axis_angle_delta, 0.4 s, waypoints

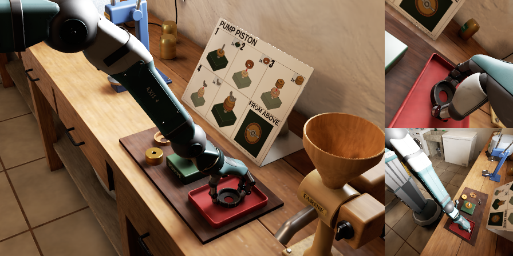R 701 -152 33, 0 0 -100, 97 -25 0, 53, tips 15 11 124, 21 79 125, 4 80 125. Camera 134 -747 803, 50 65 -57, 80 -60 0

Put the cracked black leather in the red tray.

position: 0.0 0.1 2.5; gripper: 8.4; thumb: 0.0 -1.7 0.0; index: 0.0 1.9 0.0; middle: 0.0 1.8 0.0
